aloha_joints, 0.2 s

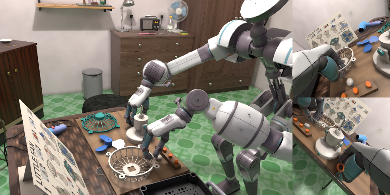R joints 84 37 -49 112 38 -82 39, 767 -93 750, 0 0 -100, 96 27 0, 35, tips 22 30 153, 33 84 155, 9 85 154. L joints 84 43 -48 108 26 -75 50, 846 189 777, 21 0 -98, -98 -1 -21, 11, tips 21 -41 153, 33 -71 155, 9 -74 155. Torso joints 276. Base. Camera 1246 836 1338, -45 -80 -40, -88 47 5
[1.464, 0.742, -0.839, 1.893, 0.453, -1.312, 0.876, 0.10, 0.021, -0.041, 0.153, 0.033, -0.071, 0.155, 0.009, -0.074, 0.155, 1.459, 0.652, -0.861, 1.952, 0.666, -1.428, 0.677, 0.29, 0.022, 0.030, 0.153, 0.033, 0.084, 0.155, 0.009, 0.085, 0.154, 0.276, 0.000, 0.000, 0.000]

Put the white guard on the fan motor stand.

[1.464, 0.742, -0.839, 1.894, 0.453, -1.312, 0.876, 0.08, 0.021, -0.041, 0.153, 0.033, -0.067, 0.155, 0.009, -0.075, 0.155, 1.458, 0.652, -0.862, 1.951, 0.666, -1.428, 0.677, 0.16, 0.022, 0.035, 0.153, 0.033, 0.083, 0.155, 0.009, 0.084, 0.154, 0.276, 0.000, 0.000, 0.000]
